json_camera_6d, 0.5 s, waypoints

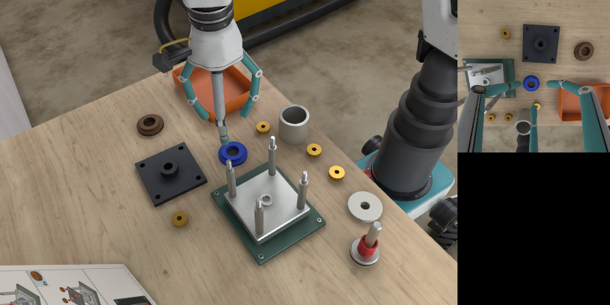R -8 -53 680, 7 61 79, -2 -79 61, 65, tips 0 -38 200, 34 20 199, -34 20 200. Camera 594, -8 -61 -79
{"arm": {"position": [-0.008, -0.053, 0.680], "rotation": [-0.997, 0.062, 0.045, -0.021, -0.791, 0.612], "gripper": 0.065, "thumb": [0.000, -0.038, 0.200], "index": [0.034, 0.020, 0.199], "middle": [-0.034, 0.020, 0.200]}}

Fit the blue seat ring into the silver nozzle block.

{"arm": {"position": [0.007, 0.000, 0.742], "rotation": [-0.995, -0.006, 0.103, 0.067, -0.792, 0.607], "gripper": 0.065, "thumb": [0.000, -0.038, 0.200], "index": [0.034, 0.020, 0.199], "middle": [-0.034, 0.020, 0.200]}}
